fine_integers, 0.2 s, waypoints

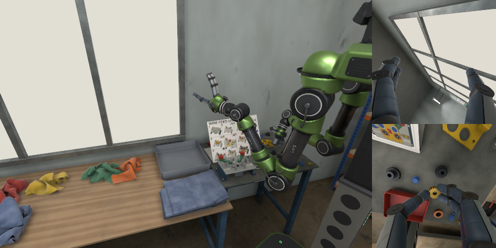R 425 -297 100, 5 -7 -100, 3 -100 7, 14, tips 0 -16 144, 12 14 146, -12 15 146. L 560 325 631, 77 16 62, 60 13 -79, 126, tips 0 75 145, 12 -74 147, -12 -74 147. Base. Camera -204 973 924, 73 -52 -45, -58 -81 -1
42479,-29725,9986,30704,526,688,1358,0,-1639,14403,1151,1384,14590,-1151,1475,14619,56019,32495,63071,-7576,6138,-12598,12610,0,7515,14545,1152,-7403,14656,-1151,-7403,14656,0,0,0

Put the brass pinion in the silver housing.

42518,-21609,14342,30557,2506,1518,0,0,-814,14102,1151,868,14379,-1151,763,14377,56029,32521,63055,-7560,6160,-12595,12610,0,7519,14542,1152,-7410,14652,-1151,-7410,14652,-1,3,2
